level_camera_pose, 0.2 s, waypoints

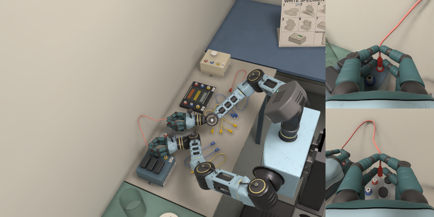R -162 1487 1120, -100 1 4, 4 0 100, 0, tips 18 -6 132, 19 6 131, -19 12 131, -19 -10 131. L -261 1506 975, -100 3 -8, -8 5 100, 0, tips 19 7 129, 19 -8 130, -19 -12 131, -19 13 131. Base. Camera 1615, -10 77 63, 99 13 0
R459872530400501504504500600000t500500500i500500500m500500500r500500500 L435876494400503492492505600000t500500500i500500500m500500500r500500500 B500500500

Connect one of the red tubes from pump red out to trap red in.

Rt500516491i500478489m500478489r500521490 L435877494400503492492505600023t500515502i500490501m500493500r500504500
